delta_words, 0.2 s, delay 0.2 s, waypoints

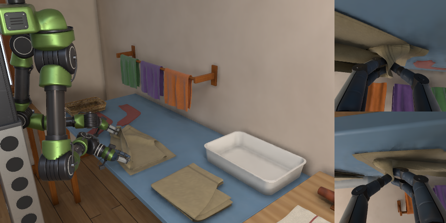R -213 761 1256, 66 57 49, -59 0 81, 0, tips 0 -5 140, 12 10 145, -12 8 144. L -324 767 1597, 63 62 47, -59 0 81, 0, tips 0 6 142, 12 -9 144, -12 -9 145. Base. Camera 811, -1 38 93, 100 3 0

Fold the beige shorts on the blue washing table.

R left 3 down 6 near 3 tipaway 0t500517490i500482491m500484492 L left 1 down 2 tipaway 0t500480488i500517492m500518491 B500500500
